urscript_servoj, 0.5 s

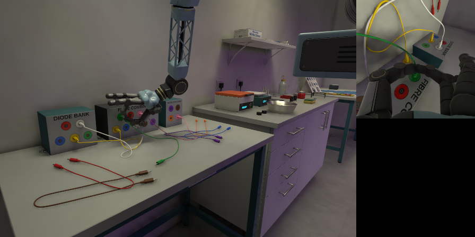R joints -10 65 -16 100 -64 -61 8, 829 156 103, 47 69 -55, 7 59 80, 0, tips 0 -11 158, 30 111 168, 0 7 161, -30 116 165. Torso joints 709. Camera 68 702 330, 62 -74 -24, -76 -65 2
servoj([-0.1692, 1.1366, -0.2846, 1.7430, -1.1128, -1.0623, 0.1478])
rq_move(255)
set_thumb([0.000, -0.011, 0.158])
set_index([0.030, 0.111, 0.168])
set_middle([0.000, 0.007, 0.161])
set_ring([-0.030, 0.116, 0.165])
set_torso([0.709])

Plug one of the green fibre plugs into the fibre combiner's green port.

servoj([-0.1694, 1.1349, -0.2844, 1.7447, -1.1099, -1.0643, 0.1420])
set_thumb([0.000, -0.017, 0.158])
set_index([0.030, 0.121, 0.159])
set_middle([0.000, 0.013, 0.159])
set_ring([-0.030, 0.122, 0.160])
